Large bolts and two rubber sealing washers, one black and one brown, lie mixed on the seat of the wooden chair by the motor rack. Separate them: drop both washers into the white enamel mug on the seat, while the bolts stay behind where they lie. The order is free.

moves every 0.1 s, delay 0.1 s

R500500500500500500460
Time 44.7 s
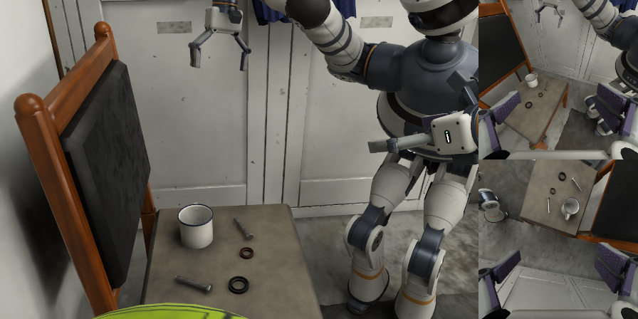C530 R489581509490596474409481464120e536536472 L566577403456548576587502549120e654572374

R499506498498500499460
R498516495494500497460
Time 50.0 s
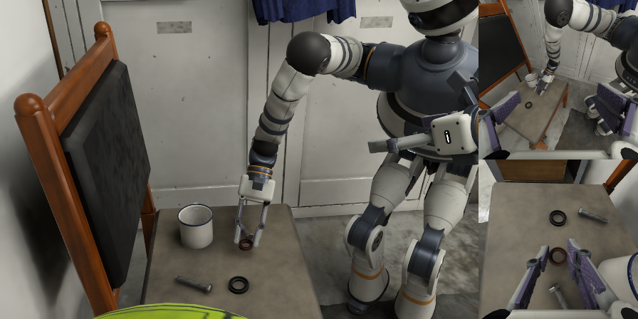C530 R504661443479577439402485515032e536557459 L566577403456548576587502549120e654572374

R473451512499511501500e507457520
R463460517499511501500e498466523
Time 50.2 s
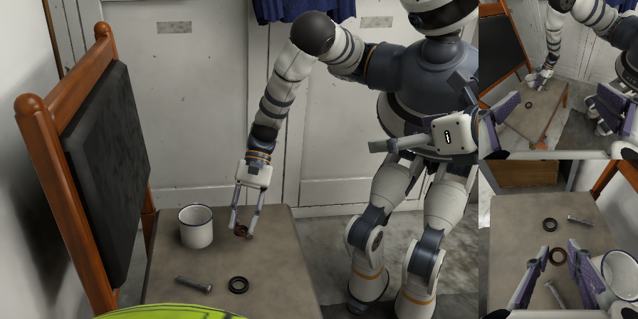C530 R501651444475576440404485522032e538548462 L566577403456548576587502549120e654572374

R454473521499511500500e487481523
R451487522499511500500
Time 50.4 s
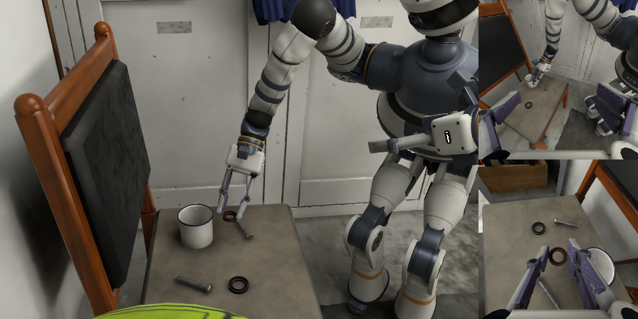C530 R493644448470575442406484529032e538541466 L566577403456548576587502549120e654572374

R455500520499510501500
R465509516499508501500
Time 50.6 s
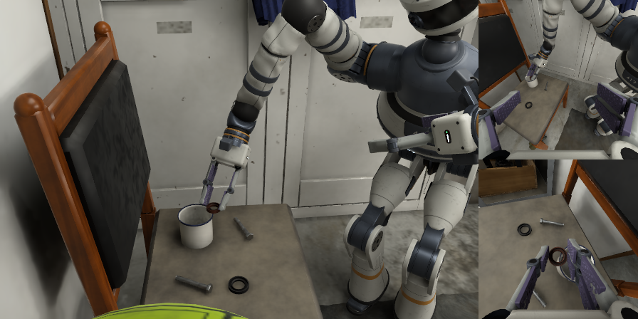C530 R484642452466575443408485536032e534539471 L566577403456548576587502549120e654572374

R474514512500505501500
R484512508500503501500
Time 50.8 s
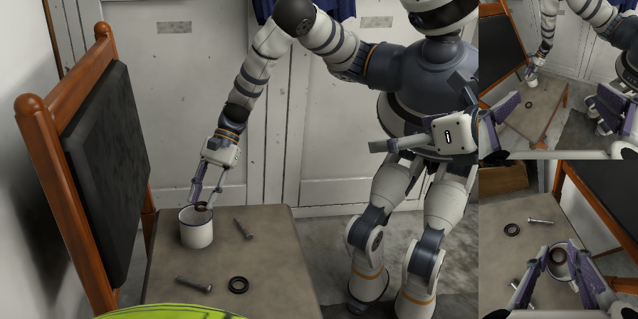C530 R477644455464575444409485540032e529541473 L566577403456548576587502550120e654572374

hold
R498502501
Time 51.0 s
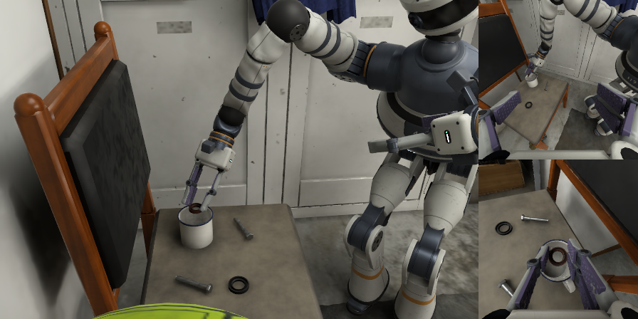C530 R474646457462575445410485541032e526544474 L566577403456548576587502549120e654572374

hold
hold
R500500500500500500529
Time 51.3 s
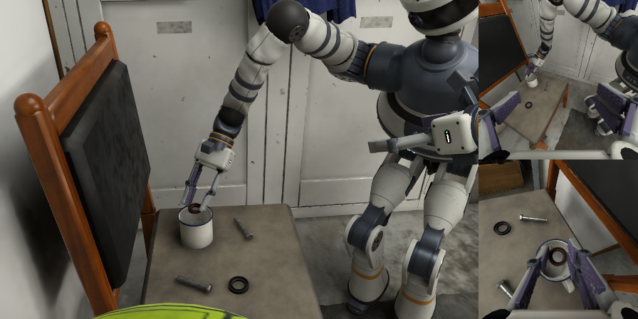C530 R474647457462574445410485542032e526545474 L566577403456548576587502549120e654572374

hold
hold
hold
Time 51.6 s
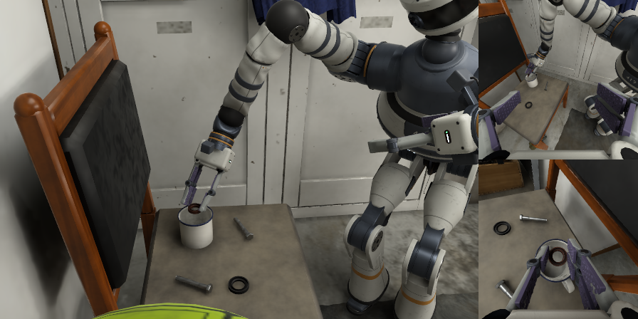C530 R474647457462574445410485542032e526545474 L566577403456548576587502549120e654572374

hold
hold
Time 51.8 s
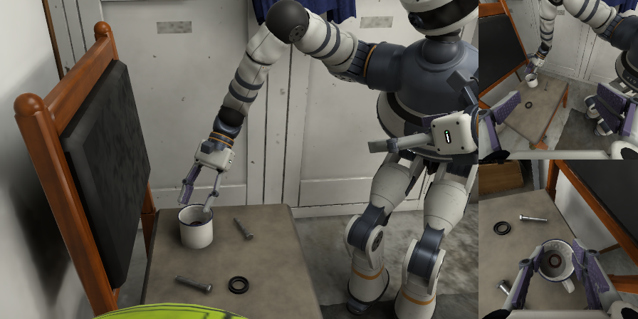C530 R474647457462574445410485542060e526545474 L566577403456548576587502549120e654572374

R501499499
R506496492500498500500
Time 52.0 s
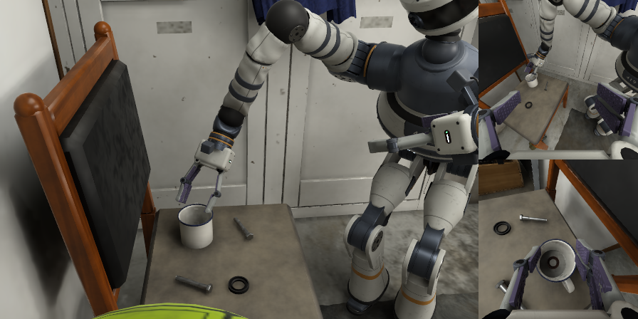C530 R474647457462574445410485542061e526545474 L566577403456548576587502549120e654572374

R513493483500495500500
R521493472500492499500
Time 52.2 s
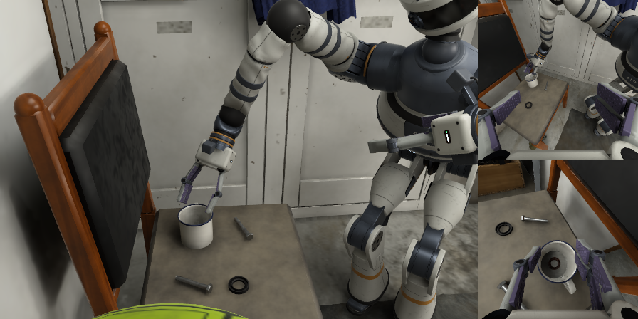C530 R475646455463574445410485540061e526544474 L566577403456548576587502549120e654572374

R525497465500490499500
R529502460499488499500e517501484
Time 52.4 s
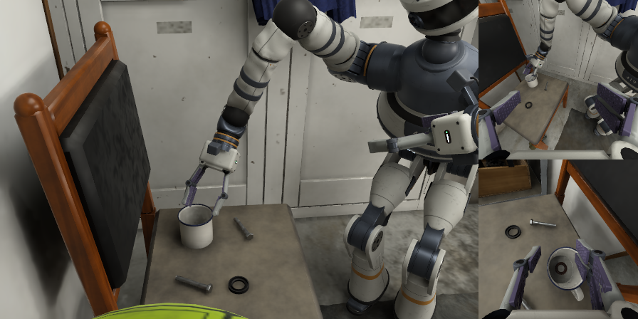C530 R481644447467575442407485533061e531542471 L566577403456548576587502549120e654572374

R530506459499488499500e516506482
R531510460499488499500
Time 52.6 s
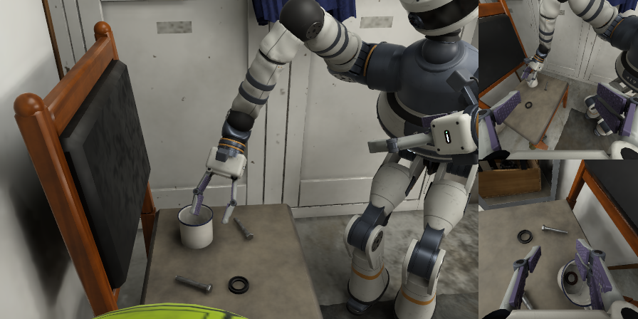C530 R485645441471574440405485527061e533542469 L566577403456548576587502549120e654572374

R530513460499488499500
R527516465499489499500
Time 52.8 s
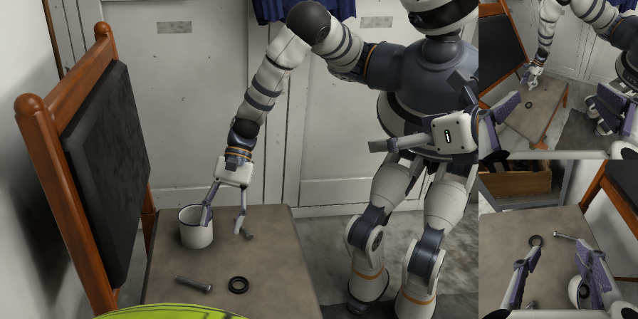C530 R491647433477574438403486520061e536544466 L566577403456548576587502549120e654571374

R523517470499491499500
R518516476499492499500
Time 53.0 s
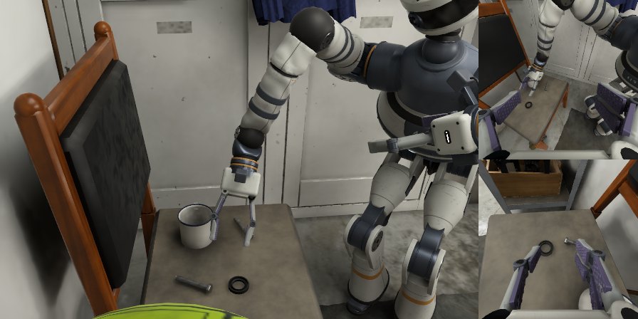C530 R496650426482574436402487513061e537547463 L566577403456548576587502549120e654572374

R514515482499493500500
R508510490
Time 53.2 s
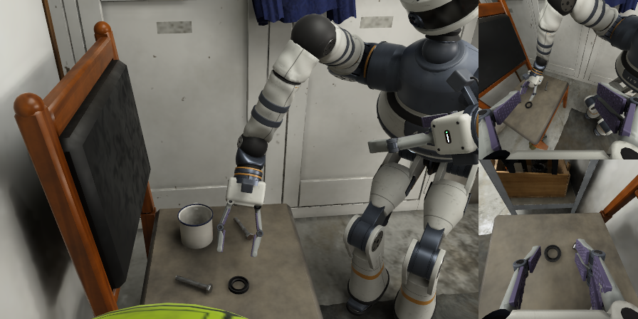C530 R500653422485574434401487508061e538550461 L566577403456548576587502549120e654572374

hold
hold
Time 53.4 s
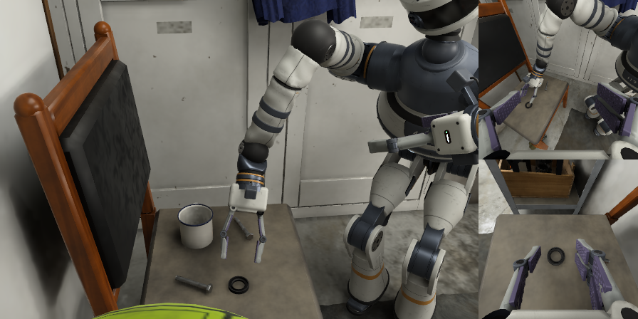C530 R501655420486574434401487506061e538552460 L566577403456548576587502549120e654572374

hold
hold
R498509497
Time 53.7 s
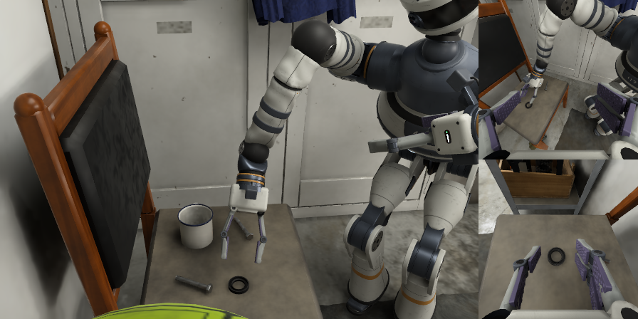C530 R501655420486574434401487506061e538552460 L566577403456548576587502549120e654572374

R497518495
R498524493
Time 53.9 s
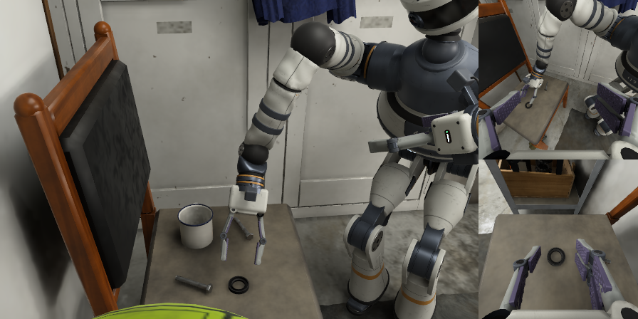C530 R501657419487574434401487506061e538553459 L566577403456548576587502549120e654572374

R498524494e497523494
R499522496e499522494
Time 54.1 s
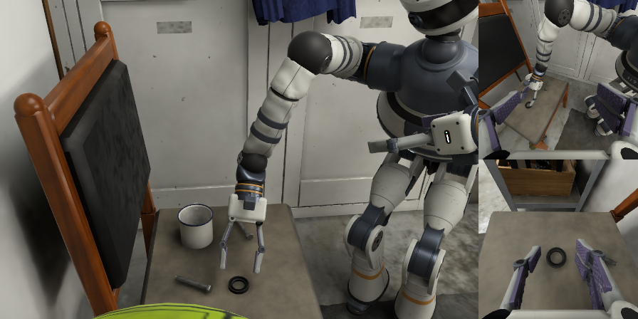C530 R500663418487574434401487506061e536560458 L566577403456548576587502549120e654572374

R499519498
R499515499
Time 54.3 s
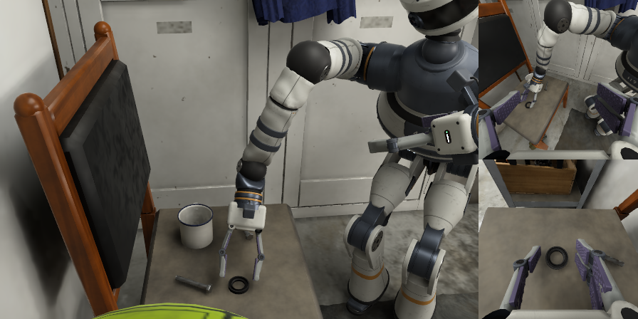C530 R500667417487574434401487506061e536562457 L566577403456548576587502549120e654572374

R500511499
R500506500
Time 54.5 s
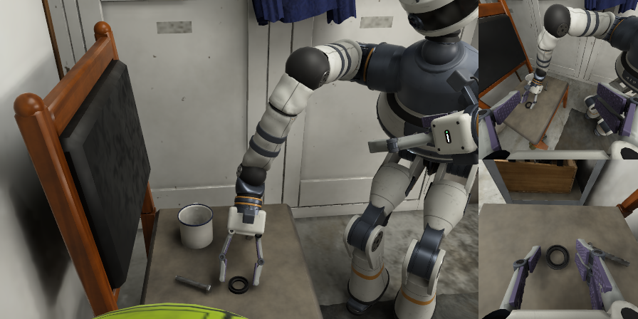C530 R500669417487574434401487506061e535565457 L566577403456548576587502549120e654572374

hold
hold
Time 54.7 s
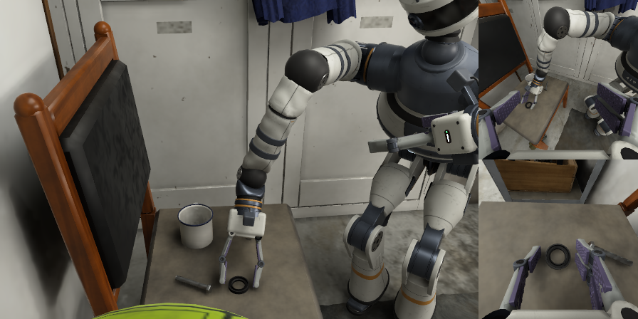C530 R500670417486574434401487506061e535566457 L566577403456548576587502549120e654572374

R500500500500500500460
R500500500500500500460
R500500500500500499460
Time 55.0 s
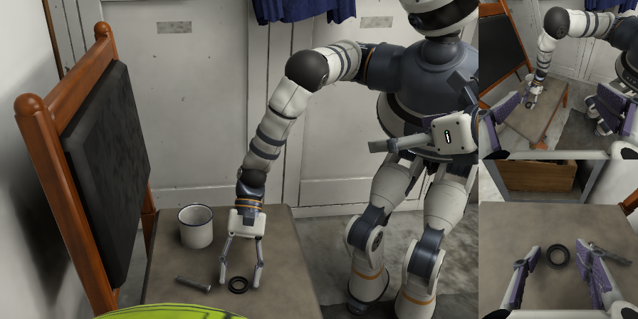C530 R500670417486574434401487506061e535566457 L566577403456548576587502549120e654572374

hold
R500499500500500500460
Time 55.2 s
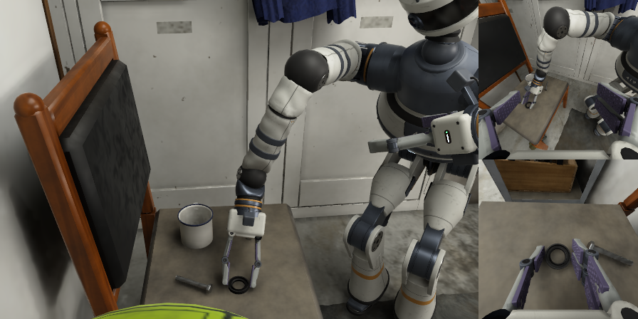C530 R500670417487574434401488506045e535566457 L566577403456548576587502549120e654572374

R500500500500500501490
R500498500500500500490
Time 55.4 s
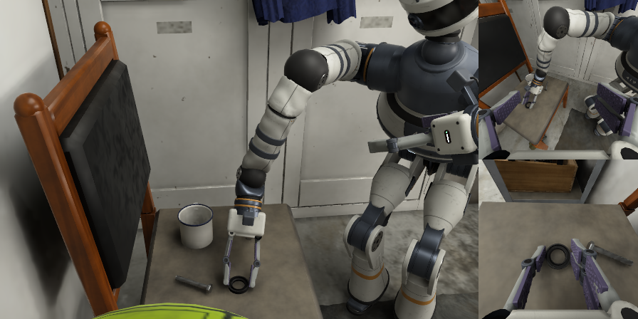C530 R500670417487574434401487506044e535566457 L566577403456548576587502549120e654572374

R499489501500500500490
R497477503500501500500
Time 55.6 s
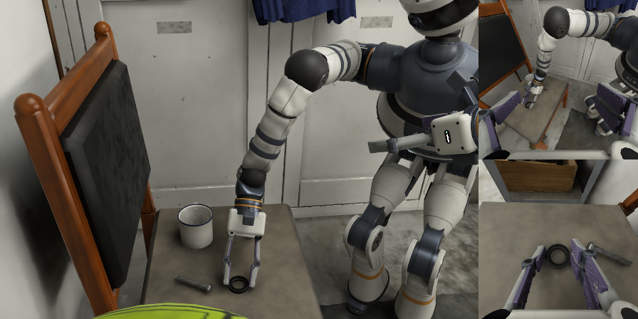C530 R500670417487574434401487506044e535566457 L566577403456548576587502549120e654572374

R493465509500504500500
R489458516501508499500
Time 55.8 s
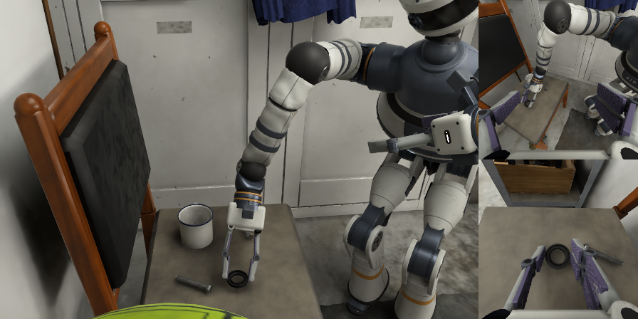C530 R499664418486574434401487507045e535562458 L566577403456548576587502549120e654572374

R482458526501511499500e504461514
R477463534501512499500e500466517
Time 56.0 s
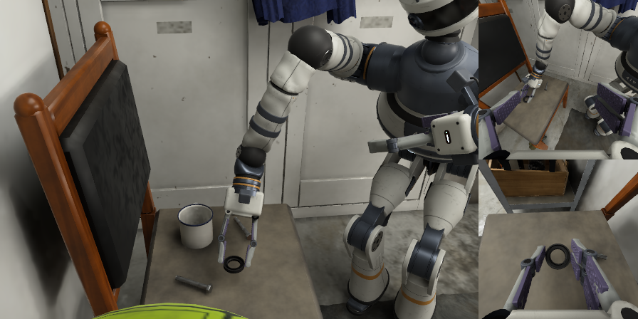C530 R497656422482574435402487513045e536555460 L566577403456548576587502549120e654572374

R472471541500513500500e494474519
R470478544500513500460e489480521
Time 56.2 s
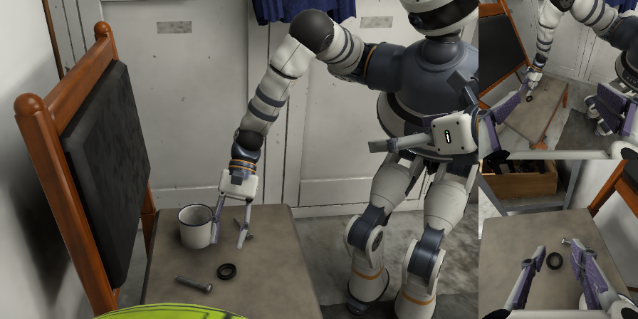C530 R492649429477574437403488521038e537547463 L566577403456548576587502549120e654572374

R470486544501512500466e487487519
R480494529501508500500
